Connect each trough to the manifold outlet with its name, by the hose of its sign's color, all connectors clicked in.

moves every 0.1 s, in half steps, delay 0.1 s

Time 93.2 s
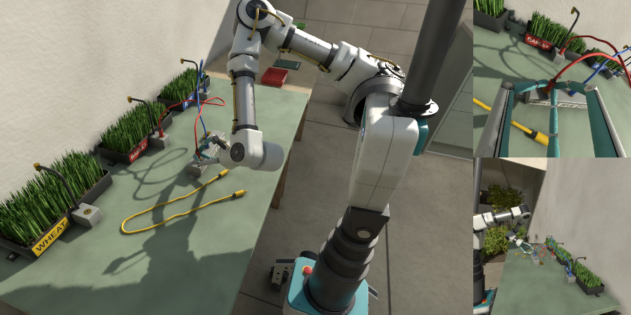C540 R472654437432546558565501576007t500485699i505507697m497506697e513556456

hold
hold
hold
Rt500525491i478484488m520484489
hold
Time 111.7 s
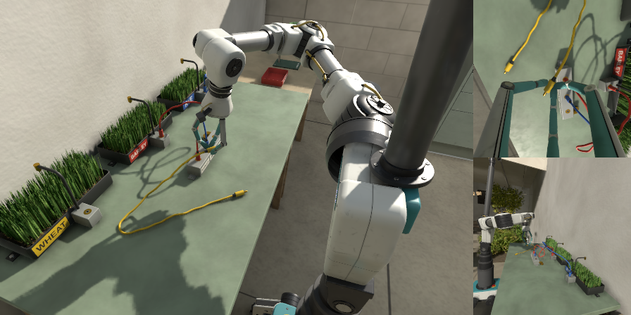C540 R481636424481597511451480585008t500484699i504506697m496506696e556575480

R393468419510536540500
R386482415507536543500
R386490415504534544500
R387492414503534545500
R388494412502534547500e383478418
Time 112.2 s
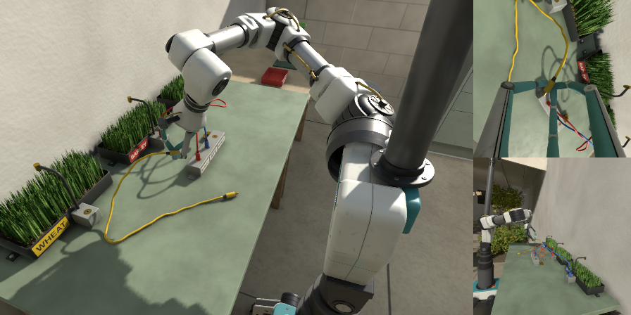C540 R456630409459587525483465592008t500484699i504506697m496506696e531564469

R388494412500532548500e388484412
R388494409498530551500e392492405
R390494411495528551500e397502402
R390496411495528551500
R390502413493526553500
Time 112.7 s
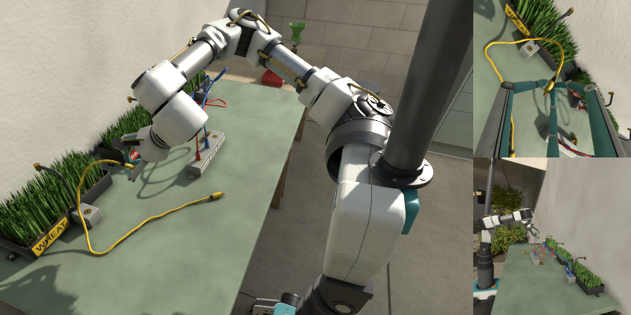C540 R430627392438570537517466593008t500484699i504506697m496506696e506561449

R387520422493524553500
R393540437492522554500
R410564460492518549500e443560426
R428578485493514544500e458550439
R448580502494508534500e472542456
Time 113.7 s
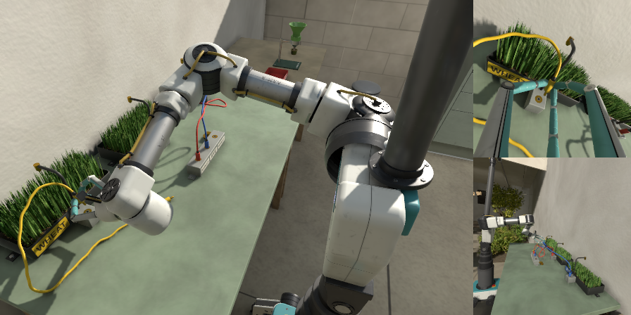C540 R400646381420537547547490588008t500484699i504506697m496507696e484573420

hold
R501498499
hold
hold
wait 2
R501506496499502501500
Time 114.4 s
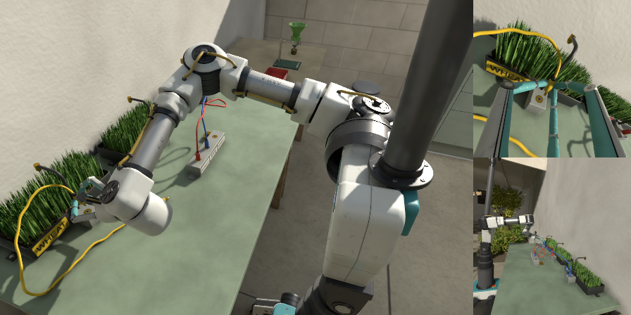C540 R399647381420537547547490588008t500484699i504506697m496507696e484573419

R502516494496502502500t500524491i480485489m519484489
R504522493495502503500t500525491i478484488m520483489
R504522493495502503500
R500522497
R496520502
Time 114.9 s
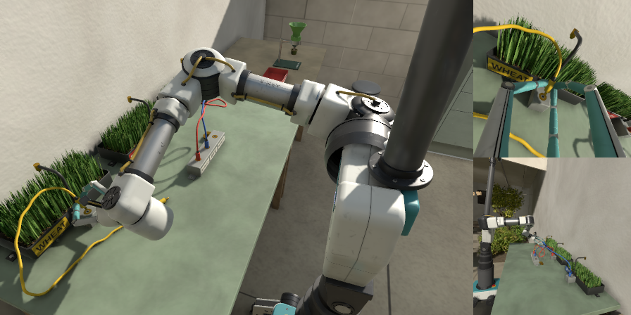C540 R400651381420538547548494587007t500485699i504506696m496507696e483576419

R496516502
R500510500
R507506495496502499500
R510504495492504501500
R512504495486506501500
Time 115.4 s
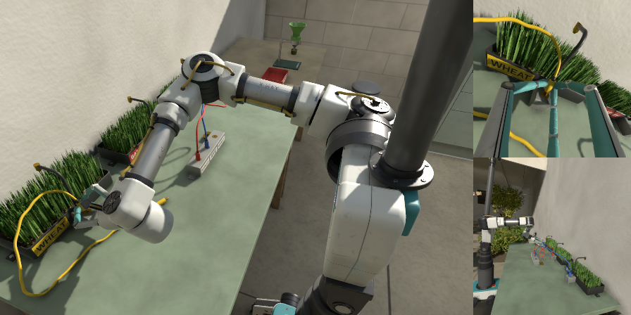C540 R399653381420538547549495587007t500485699i504506697m496507696e483578419

R517504493483506501500
R519506493483506501500
R519508493483506501500
R515512495
R508516497496502499500
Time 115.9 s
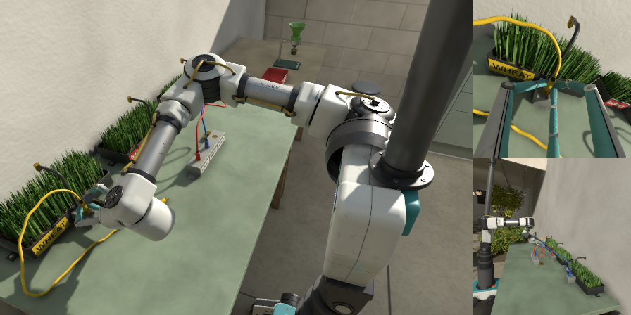C540 R402654381422542546553506585007t500484699i505506697m497506696e484580421

Rt500524491i479485489m518485490
hold
hold
hold
Rt500523491i478487488
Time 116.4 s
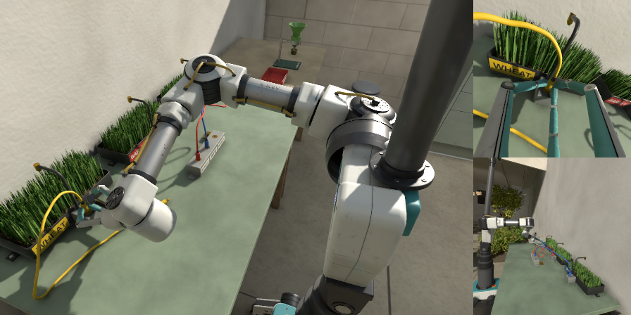C540 R402655380421541546553507584007t500484699i505505697m498506696e484581421

hold
hold
R504504498t500522492i480486490m516486491
R501500499t500510497i491494496m507494496
R501498499t500499500i500500501m499500500
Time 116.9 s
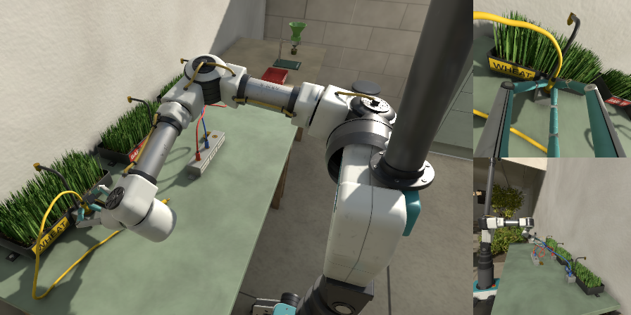C540 R402655380422542546553507584008t500484699i506506697m498506696e484581421

R501494499500500494500t500499500i501500500
R499484501491498474500t500499500i501501500m499501500
R495472503480496453500t500499500i501501500m499501500
R490462505472496438500t500499500i501501500m499501500
R489462504467494431500
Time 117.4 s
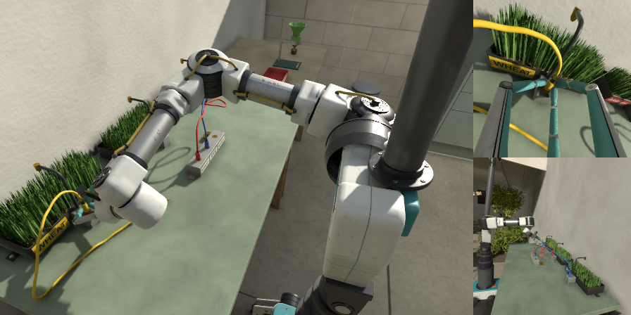C540 R402653381430557542553503585013t500481699i508507698m496508696e485578425

R486464501466492430500m499500500
R483464501464490429500
R483468501463490430500
R482470503462490432500
R483476501463490436500i505501501m494502501
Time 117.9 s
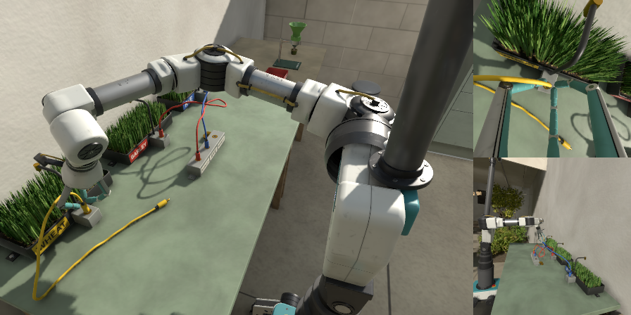C540 R401649381467592521549498587014t500480699i508508698m495508697e488577430

R482478500465490440500t500501500i506502501m492502502
R487486499473492455500i506502501m492501502
R494492498484494473500i504501501m494500502
Rt500499500
hold
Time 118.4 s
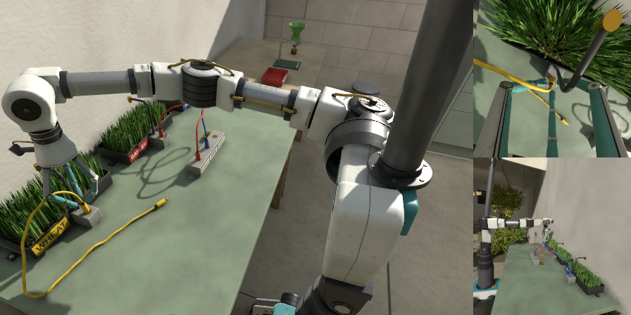C540 R400646380501600500543500590024t500481699i515510699m485509699e482581416

hold
Ri501500500
R501498499
hold
R501498499t500505500i495497500m504498500
R501500496t500510500i491495500
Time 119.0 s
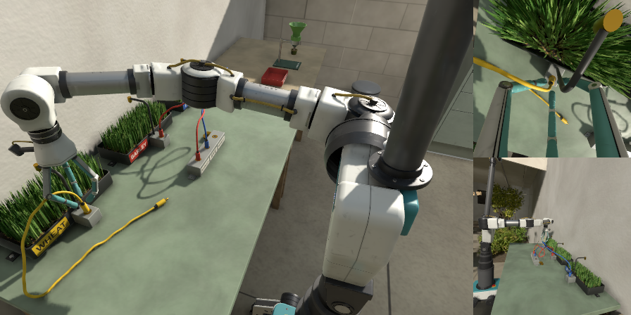C540 R400646380501600500543499590026t500480699i517510699m484509699e481581416

R501502496i496498500m504498500
R501504496t500504500i496498500m504498500
R501504496t500499500i499500500m501500500
R501504496t500506498i490494497m509495497
R501502496t500501500i499499500m502498500
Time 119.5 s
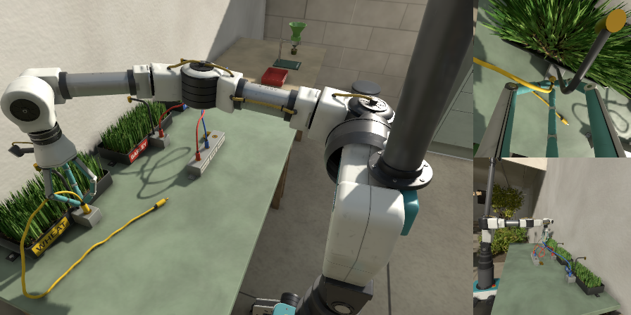C540 R400647380501600500543499590010t500489699i509506699m490506699e481582415

Rt500506498i493495497m508495497
Rt500512496i485491494m515491494
Rt500515494i482489491m518489491
Rt500513495i483490492m517490492
R503500497
Rm515490493
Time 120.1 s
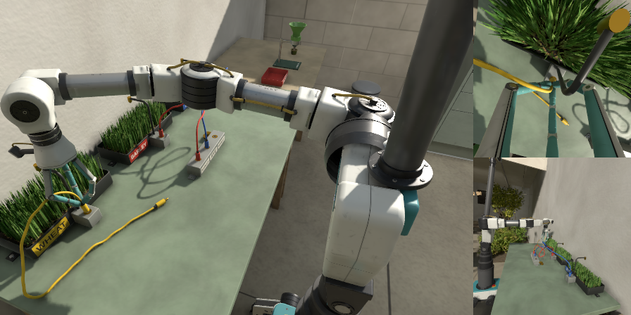C540 R400647379501600500543499590003t500491698i506504698m494505698e481582415

R503500500i484490493
R504500501
hold
R504502501i484491493
R504504501
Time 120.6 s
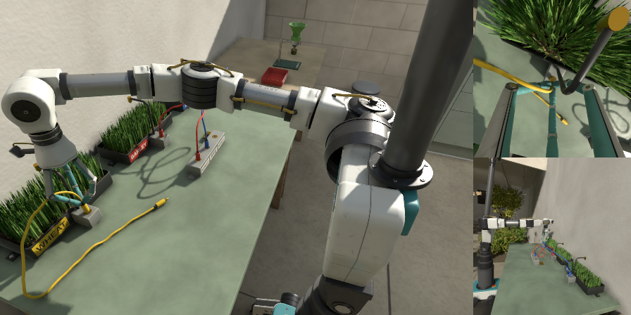C540 R400647380501600500543499590003t500491698i506504698m494505698e481582416

R503508500t500512496
R503512500
R501516499
R501522499
R500526500
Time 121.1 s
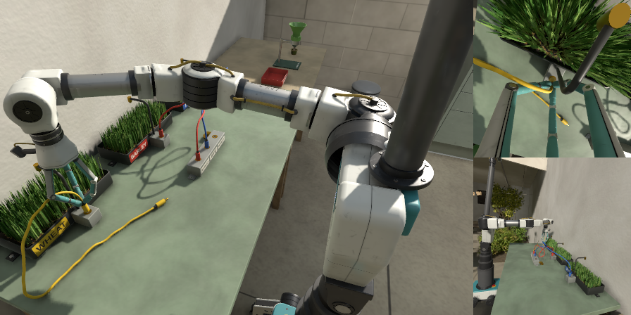C540 R401648380501600500543500590003t500492698i506504698m494505698e481582416

R500530503t500513496i484490493
R500534503t500513495i483490492m516489493
R500538503t500514495i482489492m517488492
R500538503t500515494i481488491m518488491
R501534501t500518493i477486489m521485489
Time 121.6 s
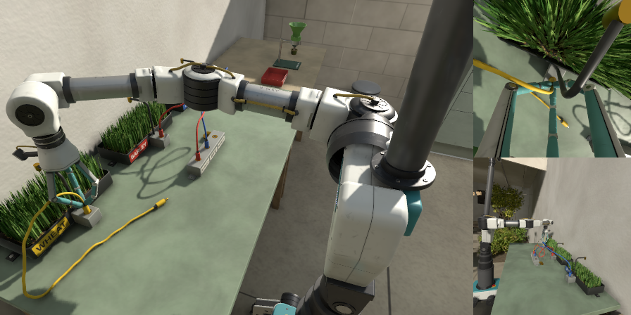C540 R400650380501600500543500590003t500492697i506505698m495506698e481583416

R500536500t500521492i474484487m525483487
Rt500523491i470482485m528481485
Rt500524490i470481484m528480484
hold
Ri469481484m528480484
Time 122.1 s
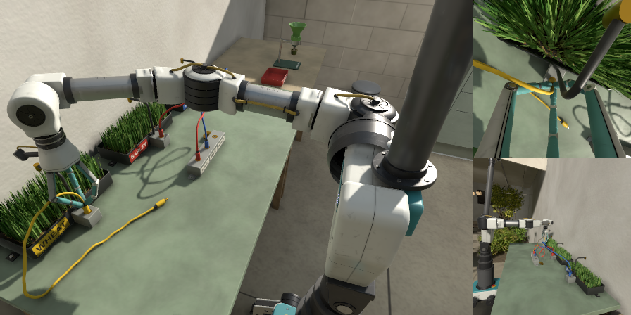C540 R400650380500600500543500590002t500493697i506505697m496506697e481584416

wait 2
R501528501t500520493i474483488m524482488
R500518500t500517494i477485490m521484490
R500508500t500515495i479486491m519486491
R501500499t500514496i481487492m517487492
R501496499i482488493m516487493
R501492499t500513496i483489493m515488493
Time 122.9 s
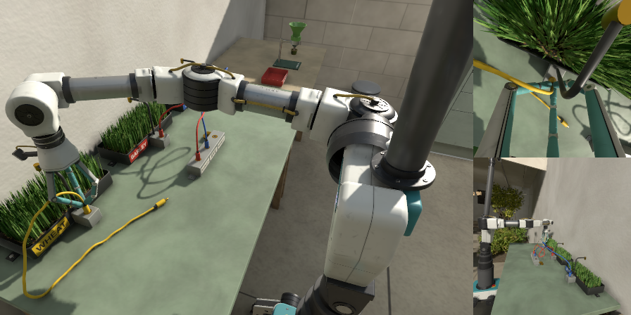C540 R400650380501600500543500590003t500492697i506505697m495506698e481583415

R501492499
Rt500512496i484489493m514489493
hold
Ri484490493
hold
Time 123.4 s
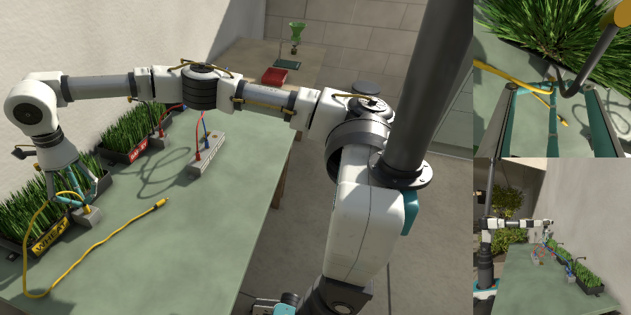C540 R400649380501600500543499590003t500492698i506504698m495506698e481583416

Rt500512496m513489493
Rt500511496i485491494m513490494
R503496497t500505498i492495496m506494496
R503494497t500494501i504502500m494500500
R503492497t500488501i512506501m487504501
R503486497t500487502i513507502m486505502
R503474497i509505501m491505501
R505454497t500498500m497502500
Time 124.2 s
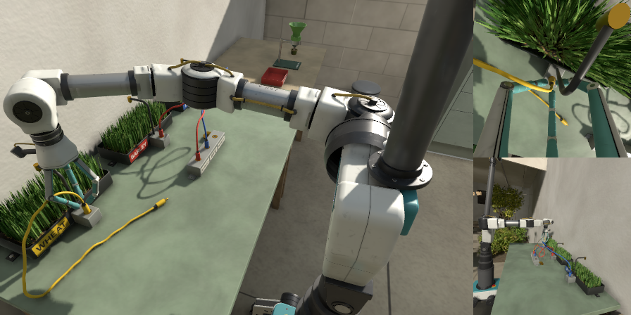C540 R400648380501600500543499590025t500480699i516509699m484509699e481582416

R511430494
R523414489m501500500
R554416481
R584436478500496500500
R596474488500474500500
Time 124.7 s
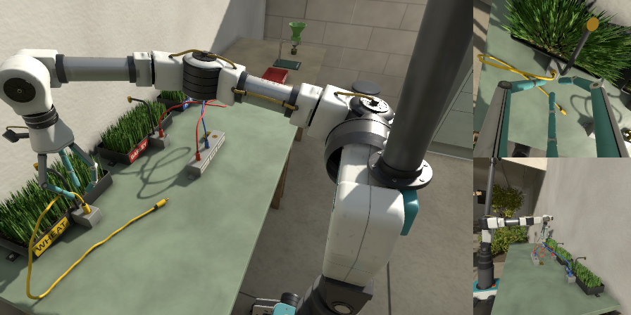C540 R404635379501600500543500590031t500479699i519511699m481511699e483575418

R592506504499448499500
R581532520499430499500
R574544531499424499500
R569550537499422499500
R566552540499422499500
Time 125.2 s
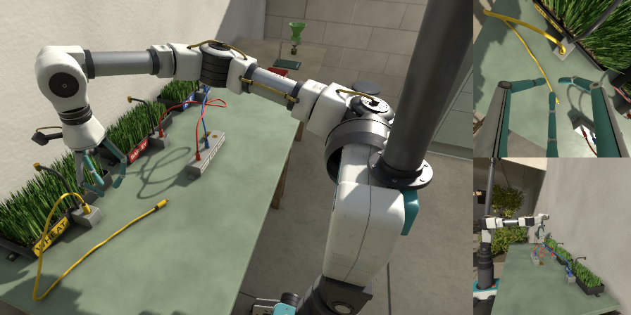C540 R422635380500600500510500599031t500478699i519511699m482511699e491577435

R563552540499422499500
R563554540500422500500
R562554539500422500500
R560556537500426500500
R553556534500438500500
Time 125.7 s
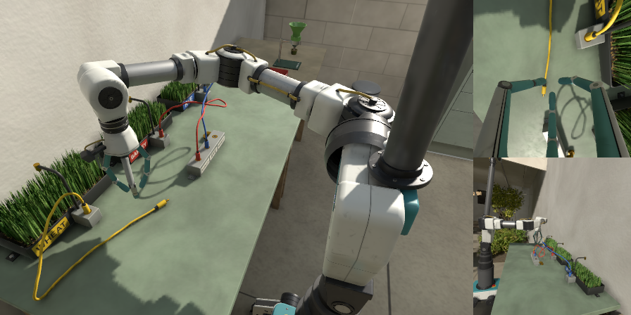C540 R435646389500600500455500589031t500478699i519511699m482511699e500584449

R547554528500452500500
R537546522501472499500
R526536515
R515520508
hold
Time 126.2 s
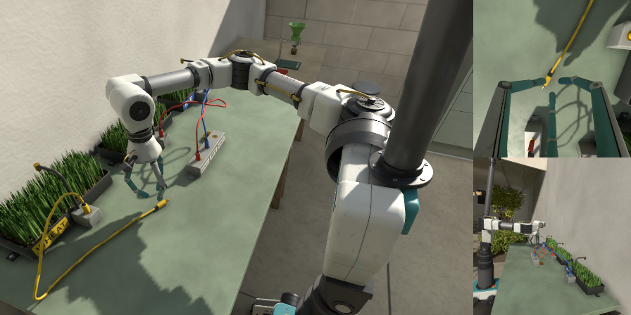C540 R444657395500600500429500570031t500478699i519511699m482511699e508590457

R504502498500500500500
hold
hold
R501500496
R504516493
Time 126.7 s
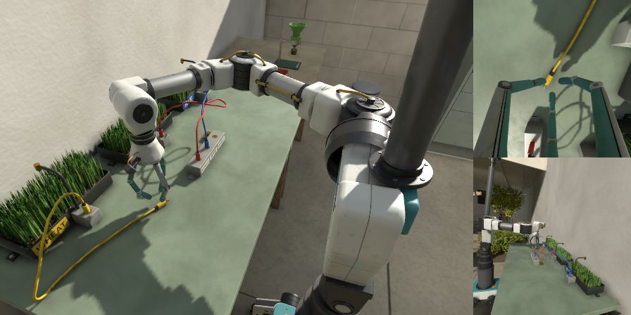C540 R445659396500600500429500570031t500478699i519511699m482511699e509591458

R506534490t500502500i498499500m502499500
R508544491i498498499
R504540493t500507498i491495497m509495497
R502528494t500504500i497498500m503498500
Rt500503501i498499502m502498501
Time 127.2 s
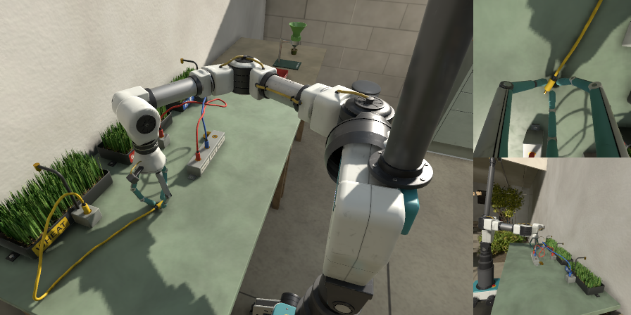C540 R446666395500600500429500570019t500483698i513508698m487508698e508594458

Rt500497501i504502502m501499502
R501500499t500502499i497498499m503497499
Rt500510496i488493495m511492495
Rt500519494i478487491m520487491
R501500499t500520493i479486491m520487491
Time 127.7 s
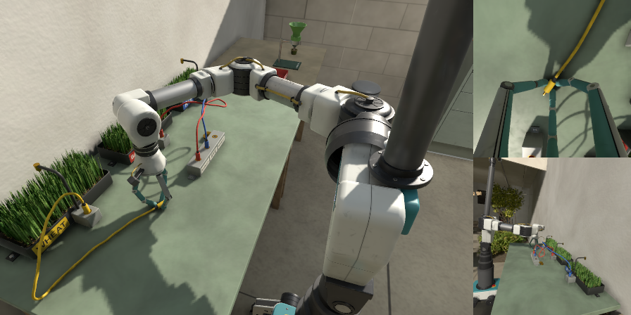C540 R446667394500600500429500570014t500484698i511508698m491507698e508595458

Rt500520493i486487493m514488493
Rt500519494i486488493m514488493
hold
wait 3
R501480501
R504458504501500501500
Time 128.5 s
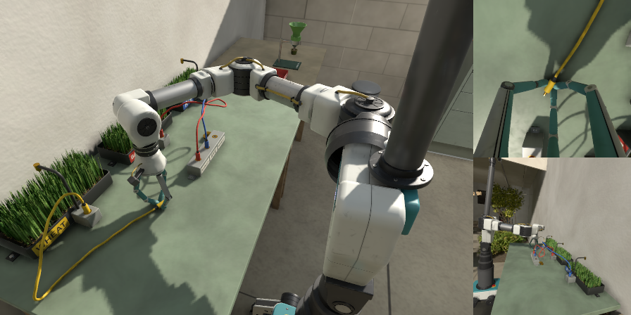C540 R446667394500600499429501570008t500485698i504507696m496507696e509595458

R507428507502504507500
R512404511502508513500
R515382516504516522500
R520366523505524531500e553434539
R531362535502528537500e574434549
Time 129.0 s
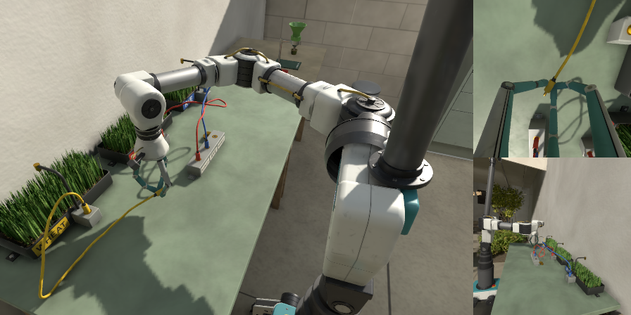C540 R447650397492600501433493574008t500485699i504507696m496507696e514585462

R540370551501530538500e594440556
R556396576500530540500e623468569
R567422596498530541500e653488574
R581454611496530541500
R586472621496530541500
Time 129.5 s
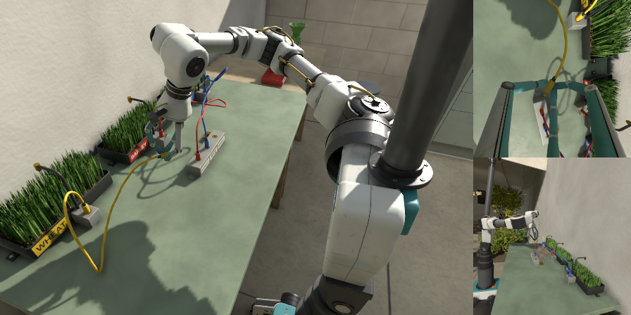C540 R454628410467594506453478585008t500485699i504507696m496507696e533577473

R589488623493528542500
R587492622493528542500
R588496621490526542500
R588494621490524542500
R590498622489524543500
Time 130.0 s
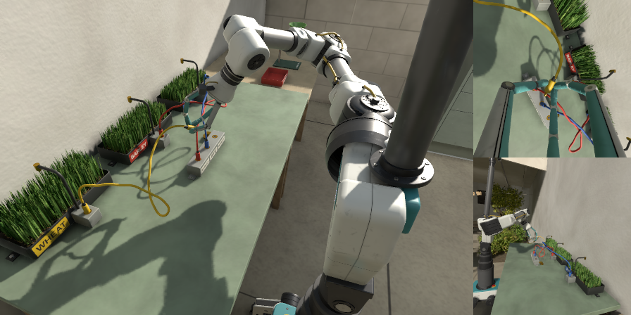C540 R470624436441580511479472594008t500485699i504507696m496507696e580585482

R587504622487522542500e757528402
R574526619486522543500e722526387
R555552610484520545500e674524390
R527580588483518544500e612520418
R504594559484516539500e559518454
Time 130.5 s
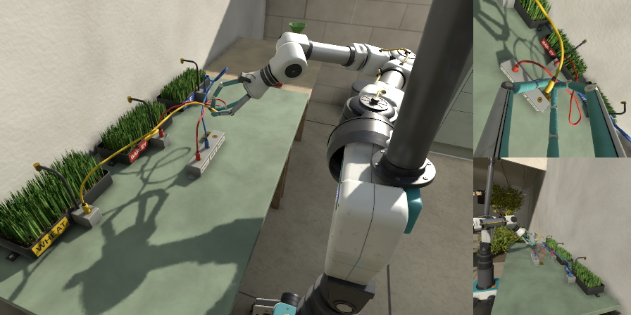C540 R485626462421560514502479598008t500485699i504507696m496507696e629591464

R486592531488512532500e515522486
R478582513491508522500e496526504
R477564501495504512500m513486493
R480546498498502506500
R489526498
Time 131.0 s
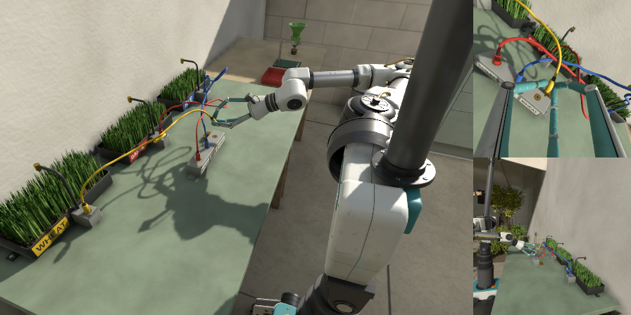C540 R483644471411543517514489598008t500485699i504507696m496507696e635596460

hold
hold
hold
hold
hold
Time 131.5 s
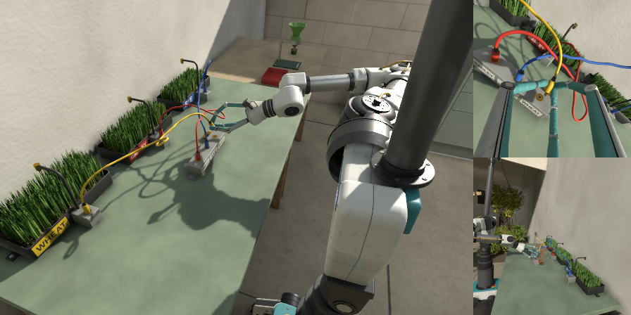C540 R482647471411542517514490598008t500485699i504507696m496507696e633598461

R498498496
hold
hold
hold
hold
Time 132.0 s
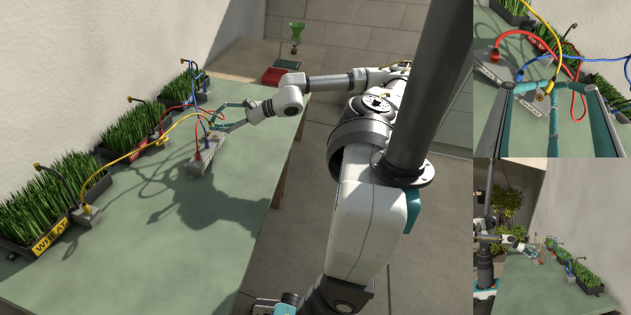C540 R481647471411542517514490598008t500485699i504506696m496507696e633598461

hold
Rt500519493i486489493
Rt500521493i484488492m514484492
R500506494497502500500t500524491i480486489m518482489
R499514492493504502500m519482489
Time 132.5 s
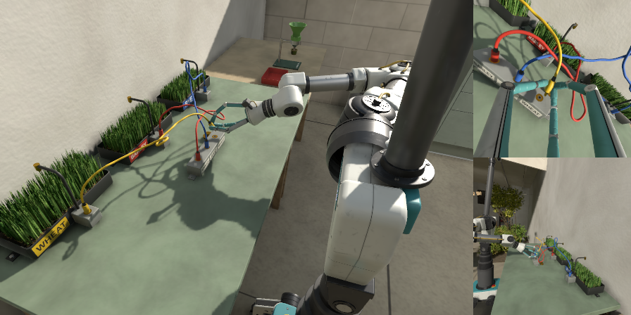C540 R481647471411542517514490598008t500485699i504507696m496507696e633598461

R499520492490504502500i480486489
R499522492490504502500
R497522495493504502500
R493520499
R493516499i481484490
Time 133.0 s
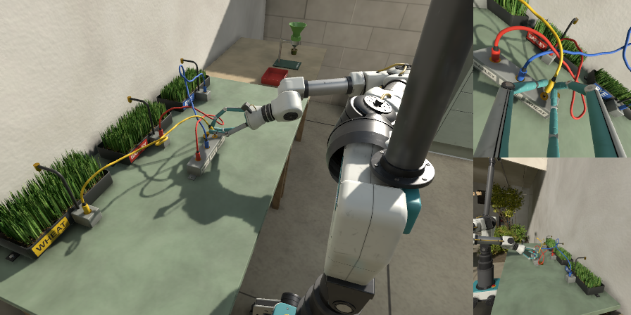C540 R481652470411542517517496598008t500485699i504507696m496507696e632600461

R497512497499500499500
R504508496496502499500
R510504495493504496500
R515502498488506495500i480485489
R517500499486506495500
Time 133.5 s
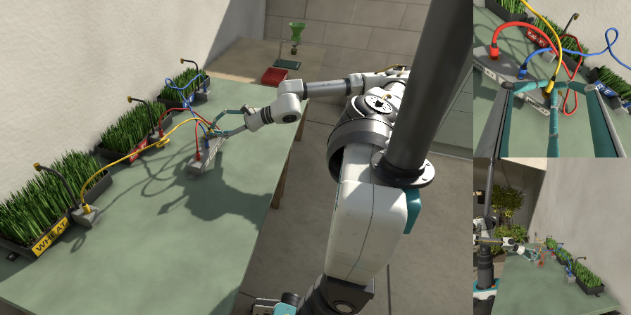C540 R481654470412543517518498598008t500485699i505506696m497507696e632601462

R520502499484508497500i478486489m516482490
R521506500484508497500
R518510500489506498500
R511512499m519484489
R504510498i480485489
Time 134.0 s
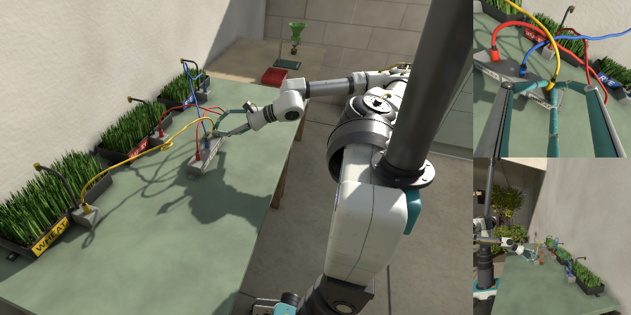C540 R484654470413546517523508597007t500485699i505506696m497506696e634599460

hold
hold
hold
hold
hold
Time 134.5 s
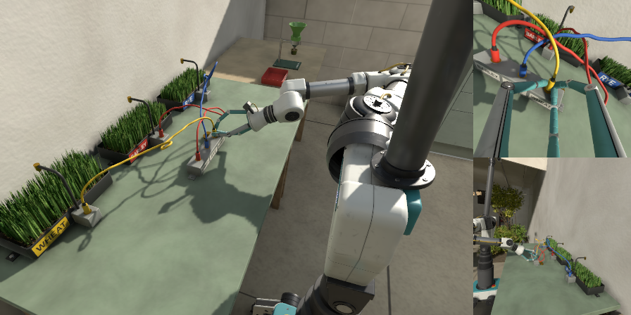C540 R484655470413546516523509597007t500484699i506505696m498506696e634599460

hold
hold
hold
hold
Ri478487488
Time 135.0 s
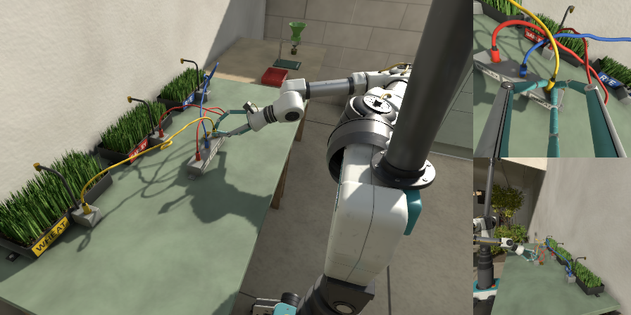C540 R484655470413546516523509597007t500484699i506505696m498506696e634599460

hold
hold
Ri478485489
Rt500522491i480487490m516486490
R503504500t500510497i491494496m507493496
R503502497t500499500i500501500m499500500
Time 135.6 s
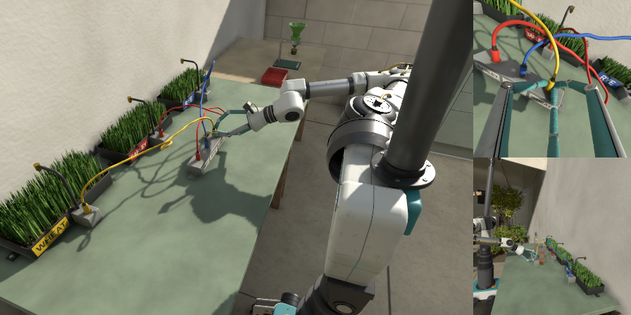C540 R484655470413546516523509597008t500484699i506505696m498506696e634599460

R501498496i501501500m499501500
R500492494t500499500m498501500
R496484496500500482500t500499500i501501500m498501500
R491474498497498458500e451468537
R487468497493496438500m499501500
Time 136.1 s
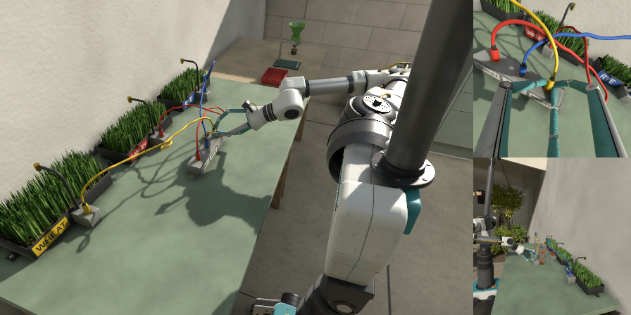C540 R484654470416551517524507597013t500481699i509507697m496508696e633599461

R486466495491494428500t500500499
R486464495491494425500
R486464495491494425500t500501499
R484466494490494424500t500501500
R483470495490494424500
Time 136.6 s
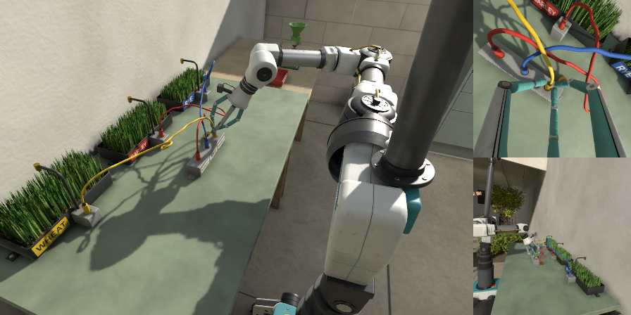C540 R483650470451587509522502598015t500481698i509507697m495509696e610591475

R483472495490494424500t500500501i504501501m494501502e319460535
R481474497488494426500t500500501i505502502m491501503e321464518
R487478497492494442500i506502502m491501503e362468506
Rm494501501
R501494496499498486500
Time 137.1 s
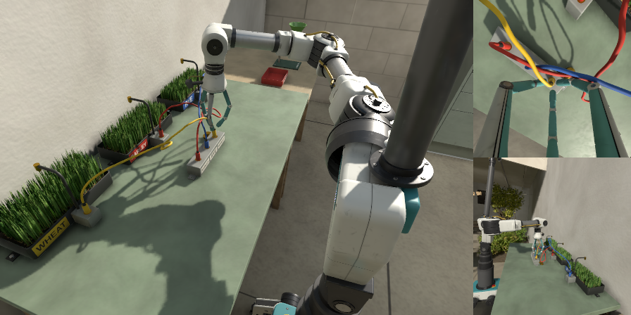C540 R482647469498600500518500598023t500481699i514509699m486509699e573584482

Ri502500500m498500500
hold
hold
hold
hold
